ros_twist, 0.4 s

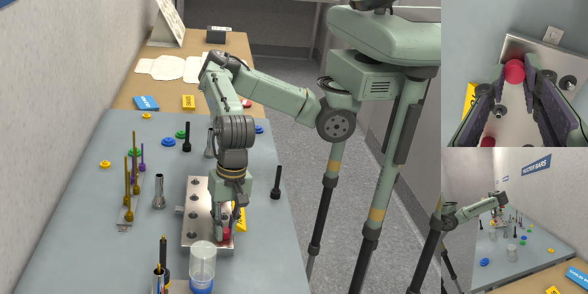R 617 290 51, 1 0 -100, 100 7 1, 22. Base. Camera 883 1099 715, -25 -85 -47, -97 24 7

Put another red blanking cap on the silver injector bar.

twist: {linear: {x: 0.002, y: 0.001, z: 0.000}, angular: {x: 0.01, y: 0.00, z: -0.01}}
gripper: {position: 0.033}
cmd_vel: {linear: {x: 0.000, y: 0.000}, angular: {z: 0.000}}
